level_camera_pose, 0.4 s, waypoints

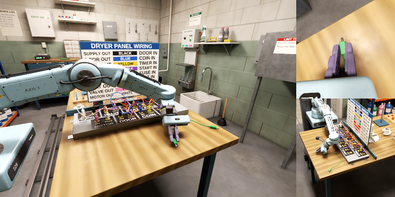R 96 328 440, 9 65 -75, -99 -1 -12, 11. Base. Camera 358, 0 35 94, 100 -1 0
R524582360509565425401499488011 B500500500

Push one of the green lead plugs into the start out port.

R524577360508575434401500488000
